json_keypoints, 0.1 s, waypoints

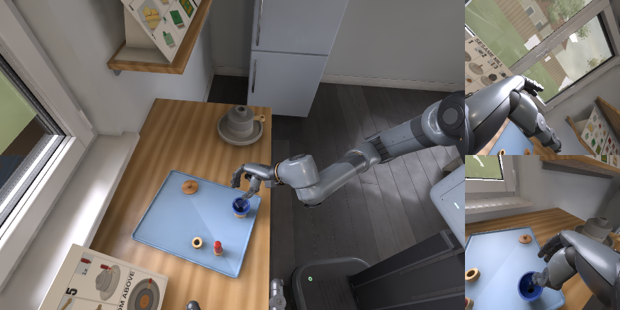R 528 -279 990, 44 22 -87, 43 -90 -1, 33, tips 17 22 124, 26 72 125, 6 72 125, -13 40 67. L 584 46 1273, 14 -99 4, -99 -14 -1, 96, tips 17 13 122, 29 -106 124, 6 -107 125, -18 -107 121. Camera 598 85 1653, -7 -60 -79, -100 10 1
{"right": {"points": [475.1, -306.0, 1094.2, 516.7, -255.3, 990.2, 539.9, -303.5, 989.7], "thumb": [16.6, 21.8, 123.7], "index": [25.8, 71.5, 124.7], "middle": [5.6, 71.9, 124.7], "ring": [-13.1, 40.2, 66.5]}, "left": {"points": [566.5, 164.9, 1267.7, 526.3, 38.0, 1272.5, 641.1, 54.6, 1273.4], "thumb": [16.8, 12.6, 122.0], "index": [29.1, -105.9, 123.5], "middle": [5.6, -106.9, 124.6], "ring": [-18.0, -107.0, 121.0]}}

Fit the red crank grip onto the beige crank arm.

{"right": {"points": [505.5, -204.9, 1078.7, 556.2, -145.4, 983.9, 582.3, -191.1, 983.8], "thumb": [16.8, 21.7, 123.8], "index": [25.7, 71.6, 124.7], "middle": [5.6, 71.6, 124.6], "ring": [-13.3, 40.4, 66.4]}, "left": {"points": [566.2, 165.3, 1267.5, 526.0, 38.3, 1272.3, 640.8, 55.0, 1273.4]}}
